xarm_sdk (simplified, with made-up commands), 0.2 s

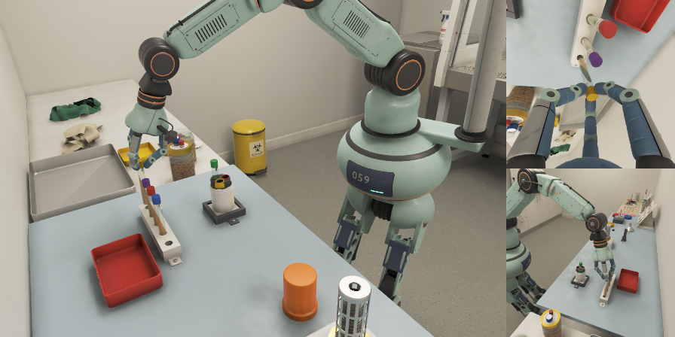R 594 -334 158, 23 -24 -94, 81 -49 32, 13, tips 0 -14 146, 13 7 146, -13 7 146. Base. Camera 1002 418 554, -64 -61 -47, -66 75 -5
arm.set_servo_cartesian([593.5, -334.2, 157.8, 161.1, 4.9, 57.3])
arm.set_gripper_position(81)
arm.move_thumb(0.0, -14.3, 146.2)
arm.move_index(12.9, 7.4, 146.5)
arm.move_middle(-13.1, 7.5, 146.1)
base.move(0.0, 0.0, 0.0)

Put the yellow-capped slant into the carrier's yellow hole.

arm.set_servo_cartesian([580.5, -318.5, 199.0, 161.7, 5.0, 62.7])
arm.set_gripper_position(2)
arm.move_thumb(0.0, -6.0, 142.3)
arm.move_index(1.6, 1.0, 140.7)
arm.move_middle(-2.5, 1.5, 140.5)
base.move(-0.2, 0.0, 0.0)
